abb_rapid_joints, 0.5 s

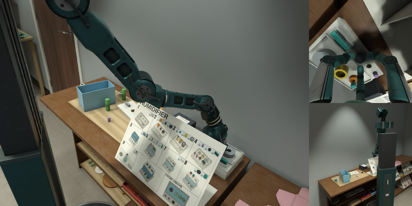R joints 9 29 49 -28 -48 -133, 567 -113 75, -2 2 -100, -73 68 3, 37, tips 0 -27 152, 23 13 152, -25 14 152. Torso joints 825. Base. Camera 45 -673 752, 34 78 -52, 93 -37 5
MoveAbsJ [9.2,29.0,48.7,-27.5,-47.5,-132.7], vmax, fine, tool0;
g_MoveTo 37.4;
Set_thumb [0.0,-26.6,151.9];
Set_index [22.6,13.0,152.1];
Set_middle [-24.6,14.2,152.3];
Set_torso [825.5];
Set_base [0.0,0.0,0.0];

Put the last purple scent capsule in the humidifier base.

MoveAbsJ [-1.6,24.1,63.1,-29.5,-60.9,-126.9], vmax, fine, tool0;
Set_thumb [0.0,-26.7,152.6];
Set_index [23.9,13.1,152.8];
Set_middle [-23.4,13.5,152.5];
